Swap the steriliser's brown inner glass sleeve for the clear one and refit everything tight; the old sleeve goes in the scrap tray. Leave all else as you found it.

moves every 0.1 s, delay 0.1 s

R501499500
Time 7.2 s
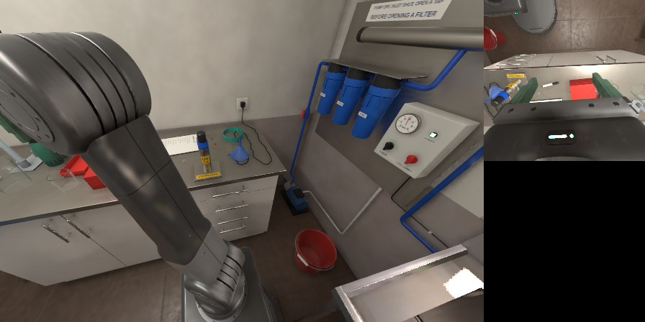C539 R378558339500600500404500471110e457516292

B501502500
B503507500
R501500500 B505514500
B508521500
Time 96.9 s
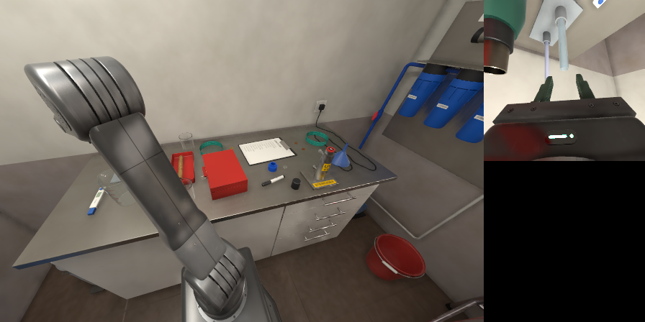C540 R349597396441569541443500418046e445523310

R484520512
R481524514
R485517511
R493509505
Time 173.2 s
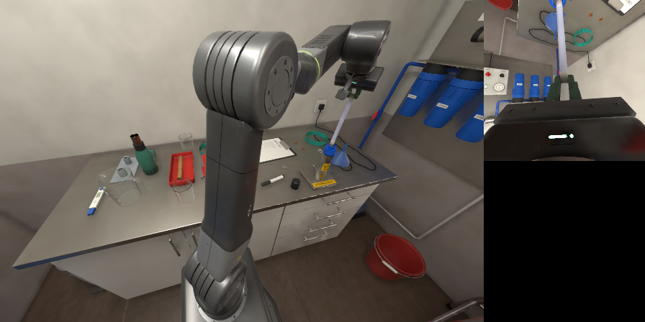C540 R597550397547568556423500564014e500516304

R501503500
R499504500
R498504499
R498503499
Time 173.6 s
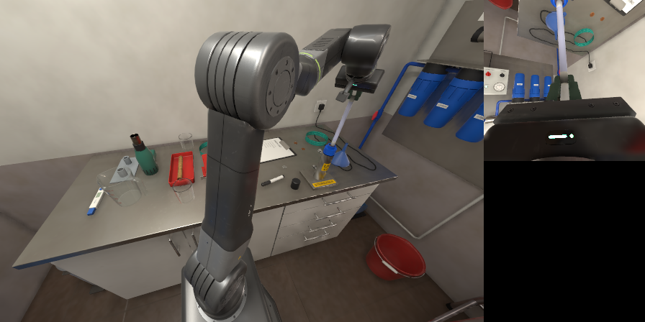C540 R598552397547568556423500564014e500516304

R499503499
R499504499
R499504499
R499502499
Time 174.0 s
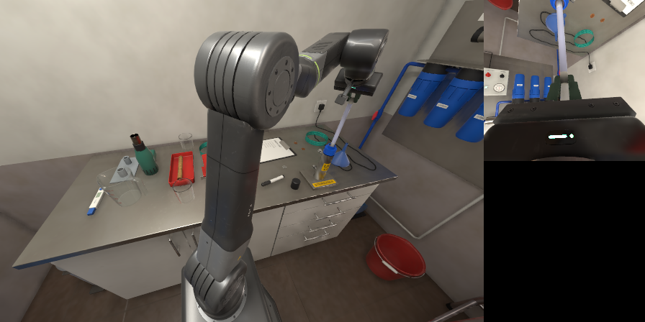C540 R598553397547568556423500564014e500516304

R499501500
hold
hold
R498499499
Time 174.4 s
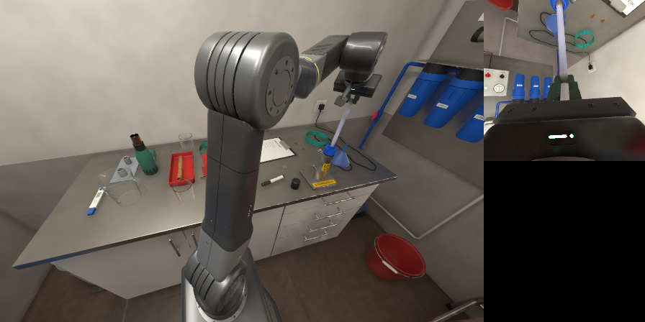C540 R598554397547568556423500564014e500516304

R498506499
R499519499
R499531499
R499538499
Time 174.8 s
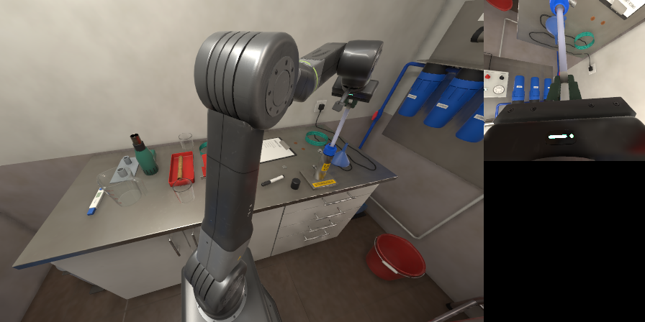C540 R598560397547568556423500564014e500516304

R499541499
R499543499
R499543499
R498543499
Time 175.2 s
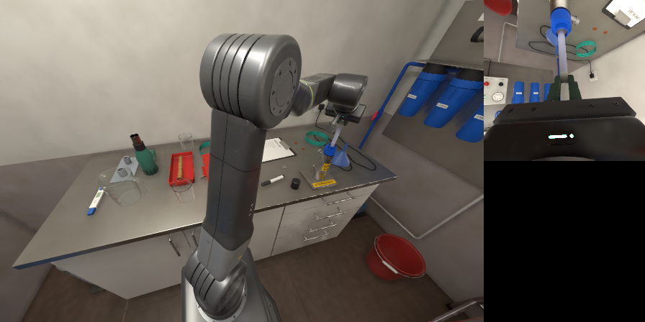C540 R598578397547568556423500564014e501516306

R498540500
R499537500
R499530499
R499520499
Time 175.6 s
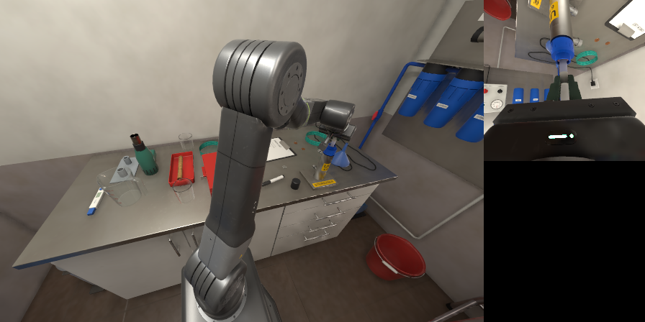C540 R598595397547568556423500564014e505518310

R499510499
hold
hold
R499500499
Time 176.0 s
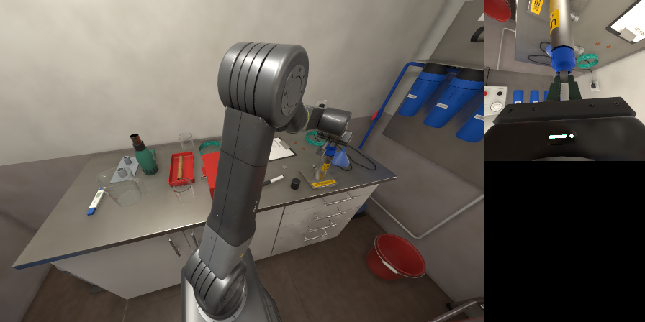C540 R598599397547568556423500564014e506519311

hold
R499500499499500500526
hold
hold
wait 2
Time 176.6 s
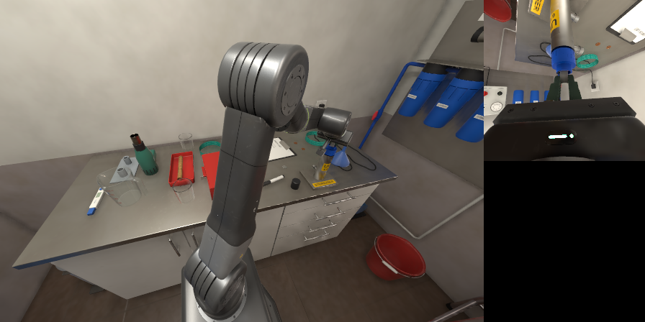C540 R598599397547568556423500564020e506519311

hold
hold
hold
R495489495
